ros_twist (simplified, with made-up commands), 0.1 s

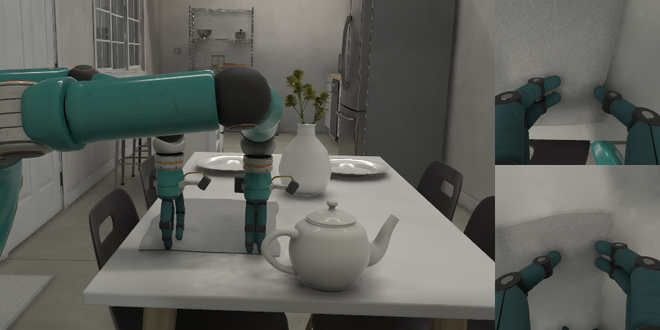R 544 -288 768, -1 -1 -100, -75 -66 1, 42, tips 0 -29 146, 12 29 147, -12 29 147. L 429 -153 768, 1 -1 -100, -75 -66 0, 40, tips 0 29 145, 12 -28 147, -12 -28 147. Camera -246 -1051 1140, 69 70 -19, 71 -70 2

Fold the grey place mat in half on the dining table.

right_twist: {linear: {x: 0.001, y: 0.002, z: 0.007}, angular: {x: 0.00, y: 0.00, z: 0.00}}
right_gripper: {position: 0.032}
right_thumb: {thumb_x: 0.000, thumb_y: 0.010, thumb_z: 0.002}
right_index: {index_x: 0.000, index_y: -0.016, index_z: 0.002}
right_middle: {middle_x: 0.000, middle_y: -0.015, middle_z: 0.002}
left_twist: {linear: {x: 0.000, y: 0.000, z: -0.005}, angular: {x: 0.00, y: 0.00, z: 0.00}}
left_gripper: {position: 0.032}
left_thumb: {thumb_x: 0.000, thumb_y: -0.023, thumb_z: 0.000}
left_index: {index_x: 0.000, index_y: 0.018, index_z: 0.000}
left_middle: {middle_x: 0.000, middle_y: 0.018, middle_z: 0.000}
